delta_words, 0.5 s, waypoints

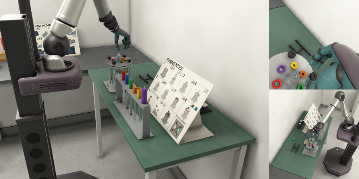R -77 451 1528, 0 100 0, 81 0 58, 32, tips 15 23 124, 24 70 125, 6 70 125, -10 40 66, -22 39 60. Base. Camera 711, 0 43 90, 100 0 0

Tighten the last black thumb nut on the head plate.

R right 45 down 41 near 20 ccw 8 open 1t500500500m499500499r500500500l500500499 B500500500
